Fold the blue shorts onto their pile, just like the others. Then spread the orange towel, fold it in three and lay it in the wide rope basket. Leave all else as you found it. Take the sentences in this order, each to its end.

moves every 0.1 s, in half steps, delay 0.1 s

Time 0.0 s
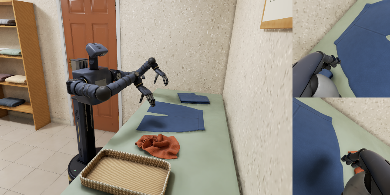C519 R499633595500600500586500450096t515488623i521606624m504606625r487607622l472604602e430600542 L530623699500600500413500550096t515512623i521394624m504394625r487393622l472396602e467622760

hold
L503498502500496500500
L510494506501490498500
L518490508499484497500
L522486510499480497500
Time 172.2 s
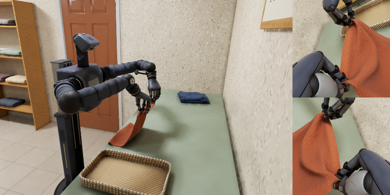C519 R492615512500600500580500560002t515537626i521553627m504554626r488546622l472549609e420576438 L506615562500600500477500597000t516462625i521449626m505449625r488453622l472451609e485575663

R515516497 L515516497
R526526494 L526526494
R536534490 L536534490
R542542487 L543544486
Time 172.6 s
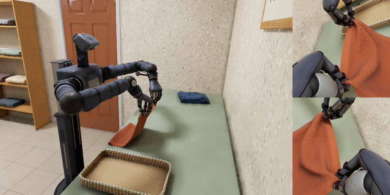C519 R495618512500600500580500560002t515537626i521553627m504554626r488546622l472549609e421577439 L509618561500600500477500597000t516462625i521449626m505449625r488453622l472451609e486577662

R548550484 L548550484
R553554484 L553552484
R556554484 L556554484
R556556484 L557556482e515524467
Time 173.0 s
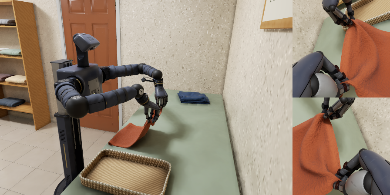C519 R505628509499600500580501560002t515537626i521553627m504554626r488546622l472549609e426582441 L519628558500600500477500597000t516462625i521449626m505449625r488453622l472451609e489582657

R557558482 L557558482e515526462
R557558482 L557558485e514530460
R557556482 L558558483e513532457
R556556484 L556556484e512532456
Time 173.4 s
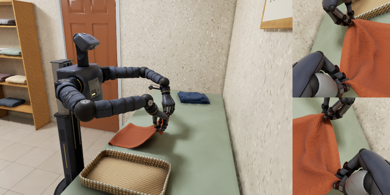C519 R517640505499600500580501560002t515537626i521553627m504554626r488546622l472549609e433588446 L532640554500600500477500597000t516462625i521449626m505449625r488453622l472451609e492588649

R556556484 L554556483e510532455
R554552483 L554550483
R551552483 L550552485
R547548486 L549548487
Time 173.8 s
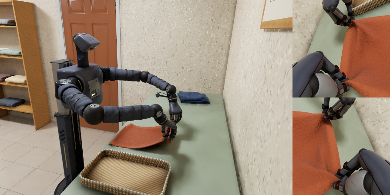C519 R529652502499600500580501560002t515537626i521553627m504554626r488546622l472549609e440595452 L543652551500600500477500597000t516462625i521449626m505449625r488453622l472451609e494595638

R544546488e532522537 L545546487
R541542489 L542542487
R537536489 L537536489
R528530491 L528530491
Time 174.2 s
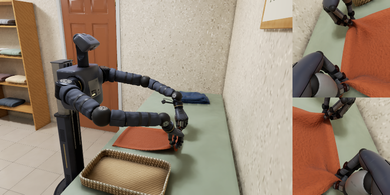C519 R539662499500600500580500560002t515537626i521553627m504554626r488546622l472549609e447601460 L553662548500600500477500597000t516462625i521449626m505449625r488453622l472451609e495602627

R523524492 L523524492
R516518496 L516518496
R511512497 L511512497
R505506499 L505506499
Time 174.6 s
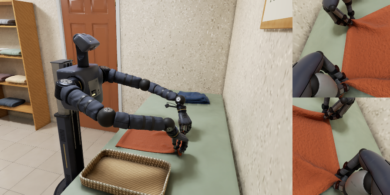C519 R544668497500600500580500560002t515537626i521553627m504554626r488546622l472549609e450605466 L559668546500600500477500597000t516462625i521449626m505449625r488453622l472451609e494605618

hold
hold
hold
hold
R504500498499500495500 L503500499499500497500
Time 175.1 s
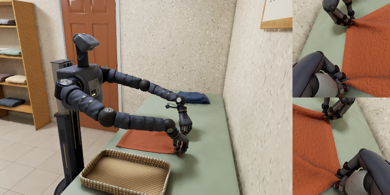C519 R545669497500600500580500560002t515537626i521553627m504554626r488546622l472549609e451605467 L559669546500600500477500597000t516462625i521449626m505449625r488453622l472451609e494606616

R508500498498500492500 L508498498498500492500
R512498495495500488500 L514498496496500486500
R516498496496500484500 L516498496496500484500
R519498495495500481500 L519500495494500483500
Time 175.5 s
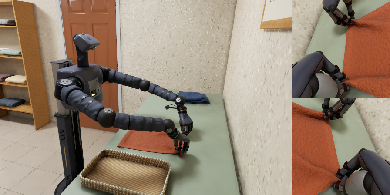C519 R547669496507600498580496560002t515537626i521554627m504554626r488546622l472549609e450606467 L562669546507600498477503597000t516462625i521449626m505449625r488453622l472451609e494606617

R520498493495500481500 L520498493494500483500
R520498493494500483500 L520498493494500483500
R520500493494500483500 L522500494495500481500
R521500496495500481500 L519502495495500481500e500502504
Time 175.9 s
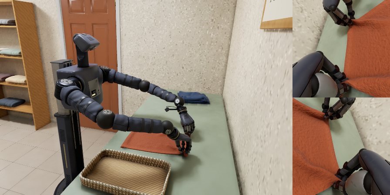C519 R552668495520598494579487560002t515537626i521554627m504554626r488547622l472549609e449607466 L567668544520598494478511597000t516462625i521449626m505449625r488453622l472451609e494608619

R519502495497500482500 L519500495494500483500
R514500496496500486500 L514500496495500485500
R509502496496500491500 L511502497497500489500
R505498499497500494500
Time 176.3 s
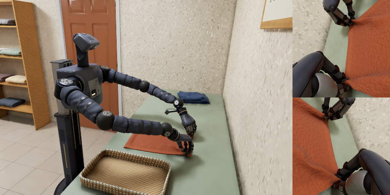C519 R556668494531595491577480561002t515537626i521554627m504555626r488547622l472549609e448609466 L570668543531594491479517596000t516462625i521449626m505448625r488453622l472451609e493609620

hold
hold
R500500500
Rt504535483i498478490r500501500l500501500 Lt503468485i498519492
R498500499t502523490i499488495m500497497r499508501l498507501 L499500502t501480491i499509496m499501498r499492501l498493501
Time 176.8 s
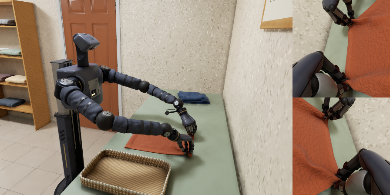C519 R557668493533594490577479561002t515537626i521554627m504555626r488547622l472549609e448609466 L571668543533594490480517596000t516462625i521449626m505448625r488453622l472451609e493609620

R497500498t500499497i500508499m500511499r499521501l496519502 L500500504t499504499i500489501m499489500r499481502l498484502
R495500497t500480500i500519500m500524501r500529500l500524501 L499498506t499521500i500478500m500479500r499470502l500472500
R495498497t500476500i499523499m500520500l501520500 L497498505t499525500i500475499m500481500r500479500
R495498497t500479500i500519499m500514499r501511499l502511499 L498498503t500520500i500481499m500486500r501490498
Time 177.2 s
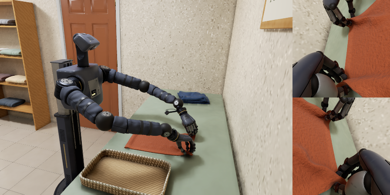C519 R556668493533594490577479561024t515529625i521565626m504570627r487570623l470569611e448609465 L571668544533594490480517596022t515472624i521435626m504434625r486430624l470430611e493609621

R496498495t500492499i500508499m500504498r500505499l502507498 L500498504t500507500i500491499m500491500r501495498l502494499
R496498495l501505499 L500498504i500498500m500495500
R497498498t500501500l501504499 L499498506
R497498498 L497498505
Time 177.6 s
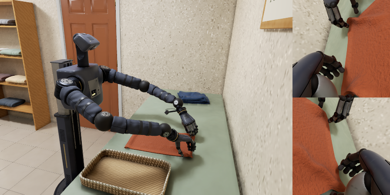C519 R555668492533594490577479561048t515515624i521578625m504578625r487578621l473579609e447609464 L571668544533594490480517596048t515485625i521422625m504423625r487422622l473420609e493609622

R495498497 L499498506
R495498497 L500498504
R497498498 L498498503
R497498498 L498498503
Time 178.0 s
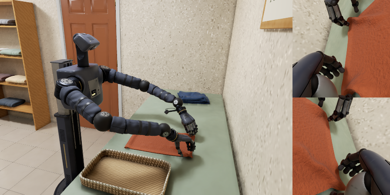C519 R554668492533594490577479561047t515516624i521578625m504578625r487578621l473580609e446608463 L571668546533594490480517596047t515485625i521422626m504422625r487422622l473420609e493609623

hold
R498492499501500503500 L501492503
R500484500501498503500 L501484503501500503500
R500478500501498503500e500482496 L501478503
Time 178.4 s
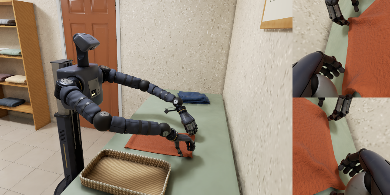C519 R554666491532594490577480561047t515516624i521578625m504578625r487578621l473580609e446608462 L571667546533594490480517596047t515484625i521422626m504422625r487422622l473420609e493608624

R498476499502498504500 L500478504500500504500
R497472498501498505500 L498476503501500505500
R496472500500498504500 L498474503501500505500
R496472500500498504500 L495474504501500505500
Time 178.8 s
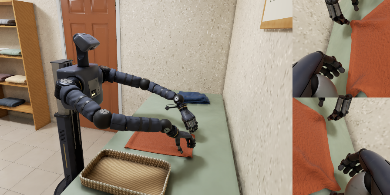C519 R553661491529595492576482562047t515516624i521578625m504578625r487578621l473580609e446605461 L570662547529595491479516597047t515484625i521422626m504422625r487422622l473420609e494606625

R494470499501496505500 L494474506501500505500
R493468500500496507500 L493470505501500505500
R491468499500496507500 L490470506503500506500
R487466499500496507500 L488470509503500506500
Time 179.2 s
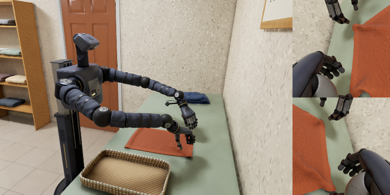C519 R552655491526596492576485564047t515516624i521578625m504578625r487578621l473580609e446601460 L569656548525596492478514597047t515484625i521422626m504422625r487422622l473420609e495602627

R478466501502496508500 L481468510502500508500
R459464507501494510500 L462468517502502508500e503470539
R437462512501490510500e466470459 L443464527504502509500
R416462518503490511500e453468450 L422464536503502511500
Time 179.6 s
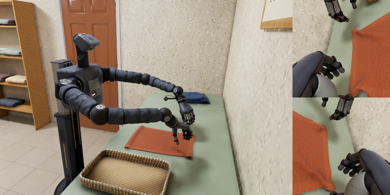C519 R545648492520598494574489567047t515516624i521578625m504578625r487578621l473580609e444597457 L563649551520598494478510597047t515484625i521422626m504422625r487422622l473420609e495597632

R402462522503492511500e447470448 L406466538503502511500
R394470524502490513500e445472452 L400472542503502511500
R394474527502490513500e442482457 L398478541503502511500
R402486526503492511500e447490465 L405488537503502511500
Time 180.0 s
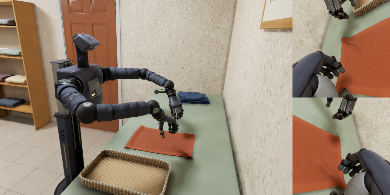C519 R524641497513599496569494572047t515516624i521578625m504578625r487578621l473580609e433591446 L543643559513599496479507598047t515484625i521422626m504422625r487422622l473420609e492590649

R414492524502492508500e456488472 L412494532504502509500
R420502523502492508500 L417502528504502509500
R426502524502492508500 L422502527502502508500
R431504523500494507500 L426504524500500507500
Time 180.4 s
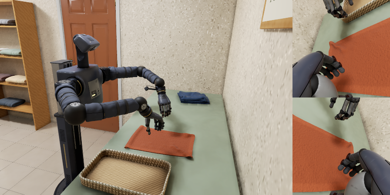C519 R505639502507600498565497576047t515516624i521578625m504578625r487578621l473580609e423589439 L524642566507600498480503598047t515484625i521422626m504422625r487422622l473420609e486588662

R434506522501494505500 L427506523501500505500e476492537
R437508521501494505500 L431508520501500505500
R442510520501494505500 L434510518
R448514518501496505500 L440514516501500505500
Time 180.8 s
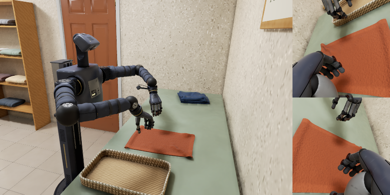C519 R491641506503600499562499578047t515516624i521578625m504578625r487578621l473580609e416588436 L508643571503600499480502598047t515484625i521422626m504422625r487422622l473420609e481587670

R452512519502496504500 L445512515
R459512515501496503500 L451512513502500504500
R464512514501496503500 L457512510
R479508509 L475508507
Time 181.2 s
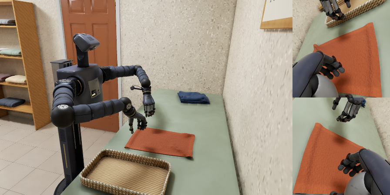C519 R482643510501600500560500580047t515516624i521578625m504578625r487578621l473580609e412589435 L497646574501600500479500598047t515484625i521422626m504422625r487422622l473420609e477588675

hold
hold
L500500500
R500502500 L501502498499502502500
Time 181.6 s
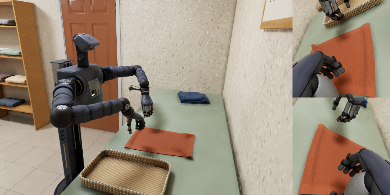C519 R480644511500600500559500580047t515516624i521578625m504578625r487578621l473580609e411590434 L495647574500600500479500598047t515484625i521422626m504422625r487422622l473420609e476589676

R501520505500496500500 L502518492499508502500
R503540511500492500500 L504536486500516500500
R504550514500490500500 L503546483500518500500
R502552513500490500500 L506546482500518500500e517510478
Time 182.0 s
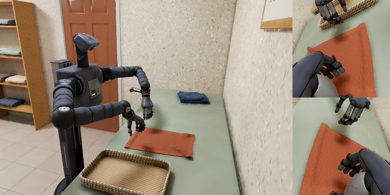C519 R480650512500600500556500583047t515516624i521578625m504578625r487578621l473580609e412592435 L495652572500600500487500599047t515484625i521422626m504422625r487422622l473420609e477590674

R502550513500492500500 L504544481500518500500e519514472
R502550513500492500500 L504544481501520498500e518518473
R504550514500490500500 L503546483500520500500
R505548512500490500500 L505544484500518500500
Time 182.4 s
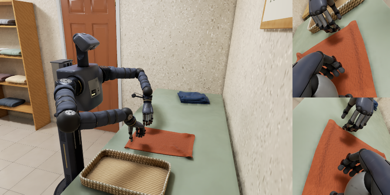C519 R481661515500600500551500586047t515516624i521578625m504578625r487578621l473580609e416596437 L496661568500600500501500600047t515484625i521422626m504422625r487422622l473420609e481594668

R502540508 L503538490
R499534502e507506504 L500530496
R497524501e503504502 L498524499
R500518500 L500520500
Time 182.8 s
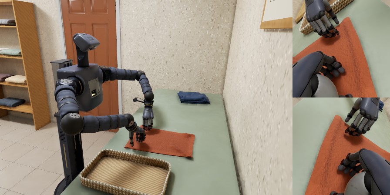C519 R481669516500600500548500588047t515516624i521578625m504578625r487578621l473580609e419600439 L496669566500600500507500600047t515484625i521422626m504422625r487422622l473420609e483598664

R500514500 L502514501
R500512500 L499510502
R492506502 L492506502
R486502504 L485502505
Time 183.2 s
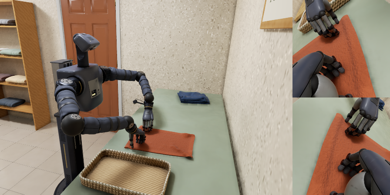C519 R481672516500600500548500588047t515516624i521578625m504578625r487578621l473580609e419601439 L496672566500600500507500600047t515484625i521422626m504422625r487422622l473420609e483600664

R479504504m500500501 L480502507
R475502507 L477502508
R475502507 L477502508
R481504505 L481502505
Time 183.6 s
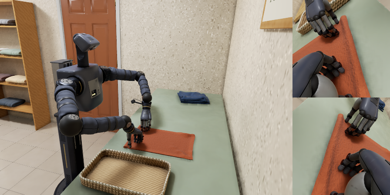C519 R477671517501600500548500588047t514516624i521578625m504578625r487578621l473580609e417601438 L492672568500600500507500600047t515484625i521422626m504422625r487422622l473420609e482600666

R489504503 L489502503
hold
L499502502
Rt501500501m500499500 Lt501499499
hold
Lm500500501
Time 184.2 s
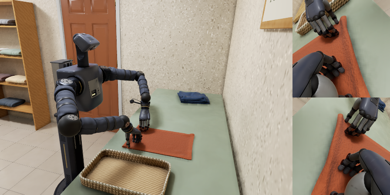C519 R476672518501600500548500588047t514516625i521578625m504578625r487578621l473580609e416602438 L491672568500600500507500600047t515484624i521422626m504422625r487422622l473420609e481600667

Rt502500500 Lt501500500 B498500500
B496500500
L497502501i500501499 B495500500
Rt502499500 B494500500
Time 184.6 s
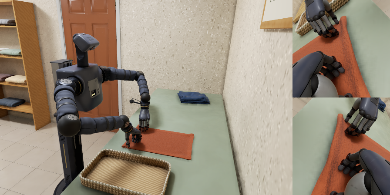C519 R475671518501600500548500588046t515516625i521578625m504577625r487578621l473580609e415602438 L490672568500600500507500600046t515484624i521422626m504422626r487422622l473420609e481600667

Lt500501501 B493500500
Lm501499500 B492500500
Rm500501500 B491500500
Li500499501 B490500500
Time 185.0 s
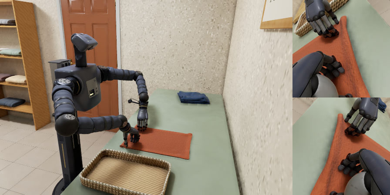C519 R472672519501600500548500588047t515516625i521578625m504577625r487578621l473580609e413602439 L487672569500600500507500600047t515484625i521423625m504422626r487422622l473420609e478600668

B489500500
B489500500
Ri501499500 B490500500
Rm501500500 B490500500
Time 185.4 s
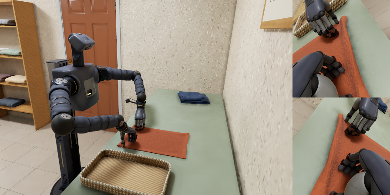C519 R467671520501600500548500588047t515516625i521578625m504578625r487578621l473580609e408602440 L482672571500600500507500600048t515484625i521422626m505422626r487422622l473420609e474600669

Lm499500500 B490500500
Rt501500499 Li500501500 B490500500
B491500500
B492500500
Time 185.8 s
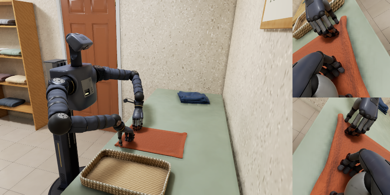C519 R463672521501600500548500588046t515516624i522577625m505578625r487578621l473580609e404602441 L478672572500600500507500600048t515484625i521422626m504422625r487422622l473420609e469600670

Ri499500500 B493500500
B494500500
Rt500499501m499500500 Lt500500499m501500499 B495500500
Ri500501500
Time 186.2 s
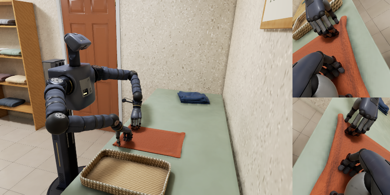C519 R461672522501600500548500588046t516516624i521577625m505578625r487578621l473580609e401602442 L475672572500600500507500600047t515484625i521423626m504422625r487422622l473420609e466600671

B498500500
Lt501500500
Lm500500501
Li501500500
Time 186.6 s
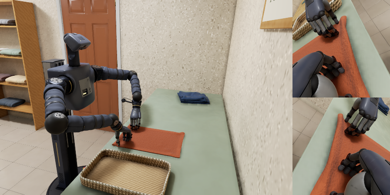C519 R460672522501600500548500588047t515516624i521578625m504578625r487578621l473580609e400602442 L475672573500600500507500600047t515484624i521423625m504422624r487422622l473420609e465600671

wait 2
R500500500500500500500m501500501 L500500500
Lt500499501i500499500
Lm499500501 B498500500
B497500500
Lm499500500 B495500500
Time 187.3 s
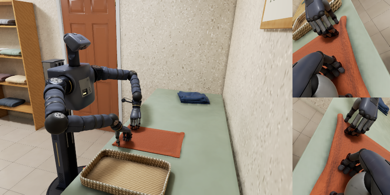C519 R460671522501600500548500588047t515515624i521578625m504578626r487578621l473580609e400602442 L475672573500600500507500600047t515484625i521422625m504422625r487422622l473420609e465600671

Rt500501500 B494500500
B493500500
Lt501501500 B492500500
Lm501500500 B491500500
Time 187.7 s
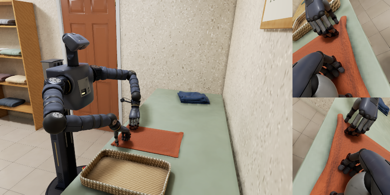C519 R457671523501600500548500588047t515516624i521578625m504578626r487578621l473580609e398602443 L472672573500600500507500600046t515483625i521422625m503422625r487422622l473420609e463600672

Rm500500499 B490500500
Lt501501499 B490500500
B490500500
Li500501499 B490500500
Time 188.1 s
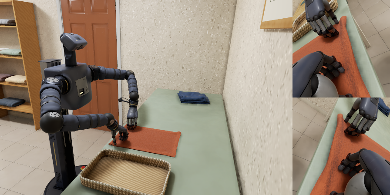C519 R453671524501600500548500588047t515516624i521578625m504578625r487578621l473580609e394602444 L468672574500600500507500600047t515484625i521422625m504422625r487422622l473420609e459600673

Rt501500500m499500500 Li500501500 B489500500
Ri500499500 B489500500
B490500500
Rt501499500m500500501 Lt500500501 B491500500
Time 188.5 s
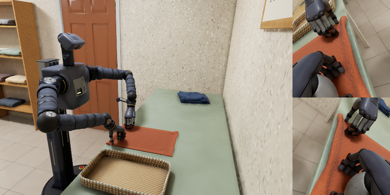C519 R449671525501600500548500588046t515516624i521578625m504578625r487578621l473580609e389602445 L464672576500600500507500600047t515485624i521423625m504423625r487422622l473420609e455600674

Lm500499500 B492500500
B493500500
Ri501500500m501500500 B494500500
Lt500499500 B496500500
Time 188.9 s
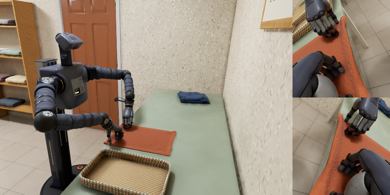C519 R446671526501600500548500588047t515516624i521577625m503578626r487578621l473580609e386602446 L460672577500600500507500600047t515485625i521423625m504422625r487422622l473420609e451600675

B497500500
hold
B497500500
B493500500
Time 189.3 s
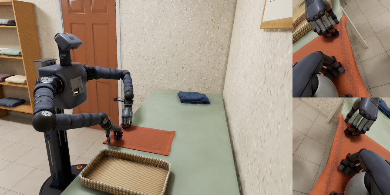C519 R444671527501600500548500588047t515516624i522577625m504578625r487578621l473580609e385602447 L459672577500600500507500600047t515484625i521423625m504422625r487422622l473420609e450600675

B490500500
Ri499501500 Li500499500 B493500500
hold
Lt500500499
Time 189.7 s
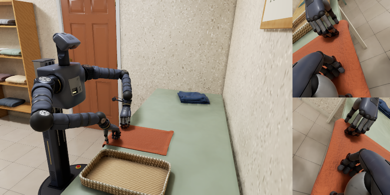C519 R441671528501600500548500588047t515516624i521577625m504578625r487578621l473580609e382602447 L456671578500600500507500600047t515484625i521423625m504422625r487422622l473420609e447600676

Rt499500500
Li500501500
Rt499501500 Lt500501500m500501500
Ri501500500m499501500
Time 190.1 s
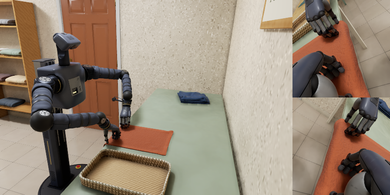C519 R441671528500600500548500588047t515515624i521578625m504577625r487578621l473580609e382602447 L456672578500600500507500600047t515484624i521422625m504422625r487422622l473420609e447600676

hold
Rt499500500
Ri500499500
R500500500 L500500500t500500501
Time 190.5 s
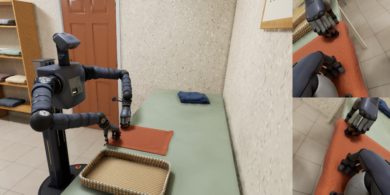C519 R441671527501600500548500588047t515516624i521578625m504578625r487578621l473580609e382602447 L456672578500600500507500600047t515484624i521423625m504423625r487422622l473420609e447600676

Lm500500501
hold
Li499500500
Rm501500500
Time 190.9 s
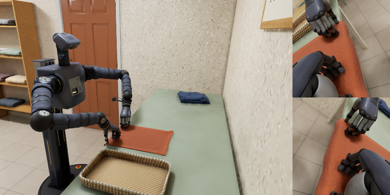C519 R441671527501600500548500588047t515516624i521578625m504578625r487578621l473580609e382602447 L456672578500600500507500600047t515484625i521423625m504423626r487422622l473420609e447600676

Lm500499500
Lt500500499i501500500
Li501500500
Lm499499499
